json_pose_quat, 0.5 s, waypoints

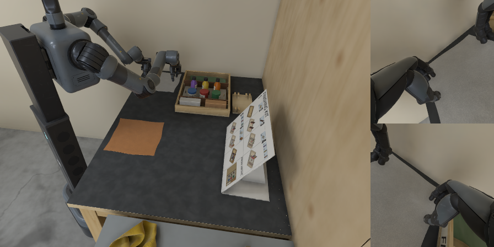R 672 -20 865, -2 1 -100, 82 57 -1, 41, tips 16 18 124, 26 76 125, 6 76 124, -13 41 67. L 564 135 866, 3 -3 -100, -82 -58 -1, 42, tips 16 -18 123, 26 -76 125, 6 -76 124, -13 -40 67. Base. Camera -276 -1140 1679, 53 56 -64, 73 -68 1
{"right": {"position": [0.672, -0.020, 0.865], "rotation": [0.013, -0.461, -0.887, -0.002], "gripper": 0.041, "thumb": [0.016, 0.018, 0.124], "index": [0.026, 0.076, 0.125], "middle": [0.006, 0.076, 0.124], "ring": [-0.013, 0.041, 0.067]}, "left": {"position": [0.564, 0.135, 0.866], "rotation": [0.007, 0.887, -0.461, 0.020], "gripper": 0.042, "thumb": [0.016, -0.018, 0.123], "index": [0.026, -0.076, 0.125], "middle": [0.006, -0.076, 0.124], "ring": [-0.013, -0.040, 0.067]}, "base": [0.000, 0.000, 0.000]}

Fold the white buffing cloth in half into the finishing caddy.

{"right": {"position": [0.674, -0.016, 0.836], "rotation": [0.014, -0.461, -0.887, -0.006], "gripper": 0.042}, "left": {"position": [0.566, 0.139, 0.839], "rotation": [0.004, 0.885, -0.465, 0.015], "gripper": 0.041, "ring": [-0.013, -0.041, 0.066]}}
